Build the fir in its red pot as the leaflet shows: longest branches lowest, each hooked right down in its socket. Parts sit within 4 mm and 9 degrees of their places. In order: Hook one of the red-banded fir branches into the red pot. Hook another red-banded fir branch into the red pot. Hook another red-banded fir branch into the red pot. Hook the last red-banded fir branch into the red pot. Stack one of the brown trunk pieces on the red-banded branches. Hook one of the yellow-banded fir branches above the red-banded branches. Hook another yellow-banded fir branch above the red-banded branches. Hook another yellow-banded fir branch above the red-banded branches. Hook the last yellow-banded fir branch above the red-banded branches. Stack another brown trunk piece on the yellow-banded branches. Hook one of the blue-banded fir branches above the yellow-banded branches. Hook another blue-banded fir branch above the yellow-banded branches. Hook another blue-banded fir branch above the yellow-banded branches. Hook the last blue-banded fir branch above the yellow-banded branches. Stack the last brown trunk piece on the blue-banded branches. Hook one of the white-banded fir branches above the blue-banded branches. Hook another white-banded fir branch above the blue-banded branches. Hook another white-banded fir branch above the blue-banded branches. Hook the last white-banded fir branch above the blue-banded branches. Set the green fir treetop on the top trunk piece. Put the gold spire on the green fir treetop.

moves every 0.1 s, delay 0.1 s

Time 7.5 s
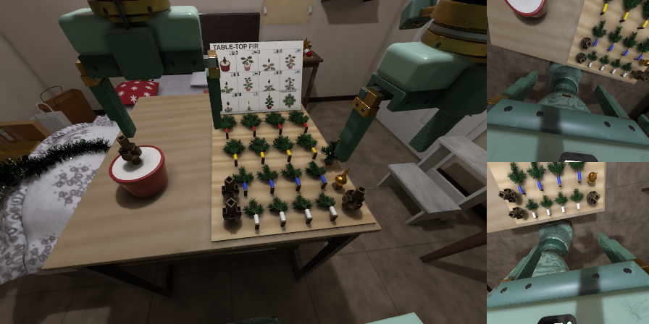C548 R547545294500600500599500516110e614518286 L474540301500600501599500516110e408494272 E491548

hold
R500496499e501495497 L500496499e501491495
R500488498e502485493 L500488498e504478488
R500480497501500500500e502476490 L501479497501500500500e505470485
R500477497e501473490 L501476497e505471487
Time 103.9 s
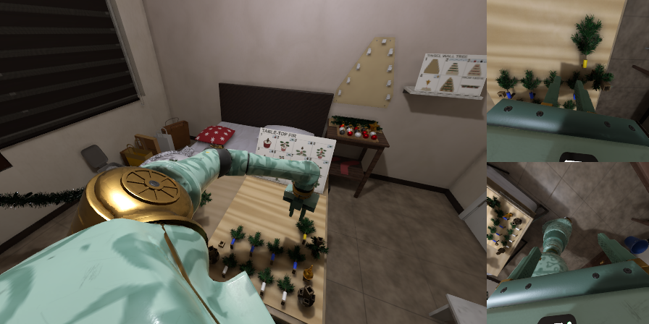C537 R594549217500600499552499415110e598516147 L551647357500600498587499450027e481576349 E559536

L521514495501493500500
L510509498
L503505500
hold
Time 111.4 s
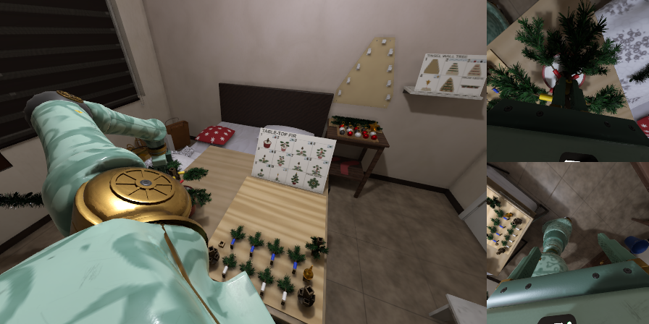C537 R594549217500600499552499415110e599516147 L414627392493600499460498592010e411534331 E559536

hold
hold
L500501500500500500518
hold
hold
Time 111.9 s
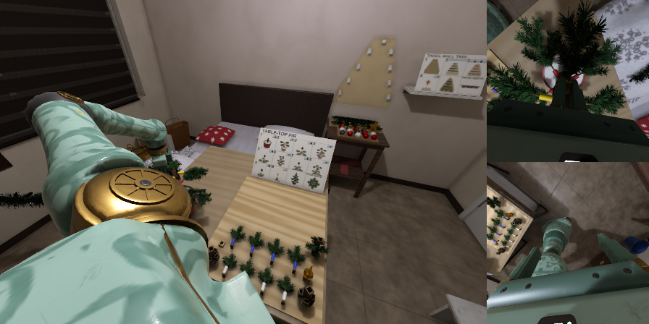C536 R594549217500600499552499415110e599516147 L414627392493600500460498592022e411534331 E559536

hold
L500499499
hold
hold
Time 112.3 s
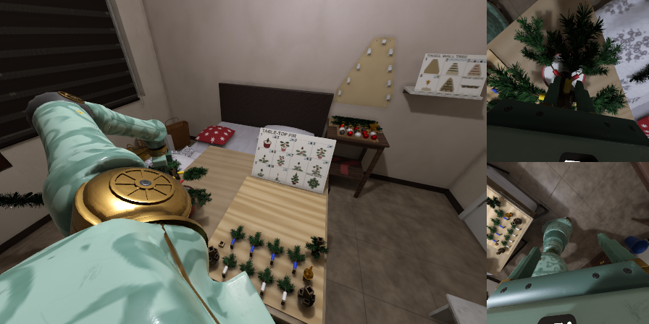C537 R594549217500600499552499415110e599516147 L414627392493600500460498592028e411534331 E559536

hold
R500498500 L500498500e502494501
R499492499e499491499 L500492500e506484506
R499484499e497483499 L500485499e508474507
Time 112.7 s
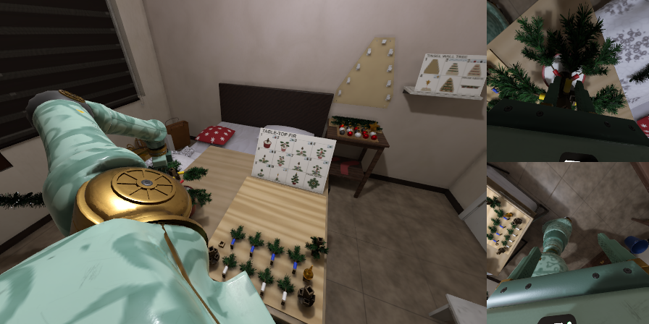C537 R594549217500600499552499415110e599516147 L414627392493600500460498592028e412534332 E559536

R500478499e497478499 L499478499e508469506
R500473500e496475500 L500473499e507467505
R500475500e497476500 L500475500e505471504
R500479500e498479500 L500480500e504476504
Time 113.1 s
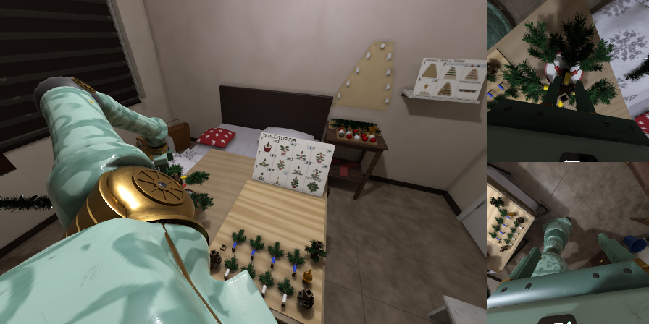C537 R596547217500600500552499415110e599515147 L415625393493600500460497592028e416529335 E559536

R500481500e498480499 L500481500e504478503
R500483500e498482499 L500483499e503480503
R500483500e499482499 L500483500e503481503
R500481500e499481499 L500481500e503479503
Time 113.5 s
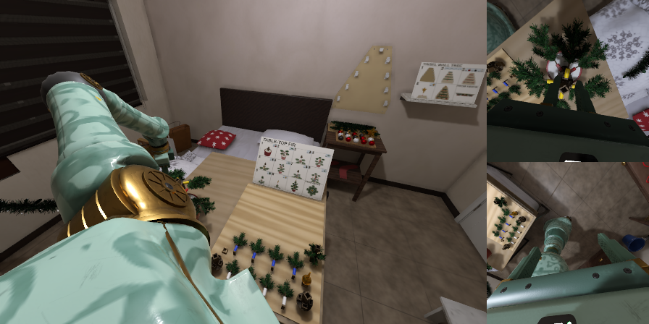C537 R597548218500600499552499415110e599515148 L416626393493600500460498592028e418528336 E559536

R500481500e499480499 L499480499e504477503
R500483499e499481499 L499483499e505479504
R500489499e500485499 L500489499e506484505
Le504491504
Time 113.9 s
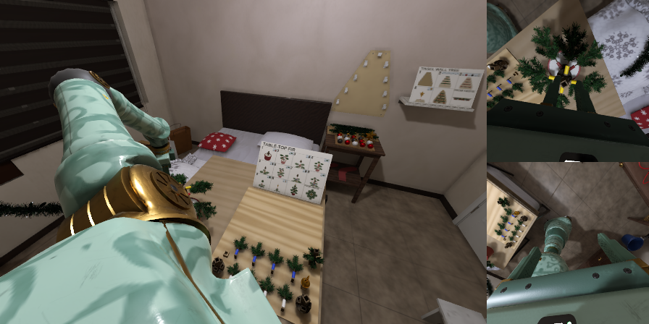C537 R597548219500600500552499415110e599515148 L417627394493600500460498592028e421527338 E559536

hold
hold
L499499500
hold
